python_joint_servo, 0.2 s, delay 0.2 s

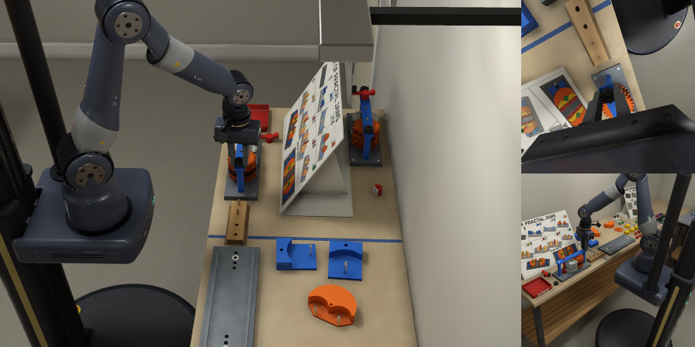R joints -25 28 104 0 49 -57, 400 157 927, -1 0 -100, -99 13 1, 23. Torso joints 505. Base. Camera 528 -1119 2022, -4 75 -67, 100 4 -2
arm.servo_j([-0.433, 0.488, 1.808, -0.001, 0.854, -1.003])
arm.gripper.move(0.023)
torso.move(0.505)
base.move(0.000, 0.000, 0.000)

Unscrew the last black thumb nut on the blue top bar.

arm.servo_j([-0.434, 0.489, 1.802, 0.002, 0.852, -1.975])
arm.gripper.move(0.017)
